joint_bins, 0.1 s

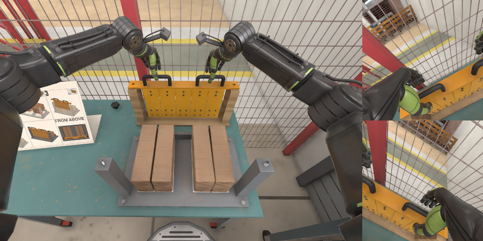R joints 81 26 -71 70 58 -69 47, 667 -117 297, 0 16 -99, 100 -1 0, 55, tips 15 12 124, 21 82 125, 4 82 125, -12 82 121, -28 84 109. L joints 94 25 -93 68 72 -58 53, 672 100 308, 0 -18 -98, -100 0 -1, 55, tips 15 -12 124, 21 -82 125, 4 -82 125, -12 -82 122, -27 -85 109. Torso joints 456. Base. Head 0 50. Camera 102 0 680, 64 0 -77, 0 -100 0

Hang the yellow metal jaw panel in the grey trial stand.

126 128 127 129 127 129 129 145 128 128 128 128 128 128 128 128 128 128 128 128 128 128 128 126 128 128 128 126 130 129 146 128 128 128 128 128 128 128 128 128 128 128 128 128 128 128 128 128 128 128 128 128
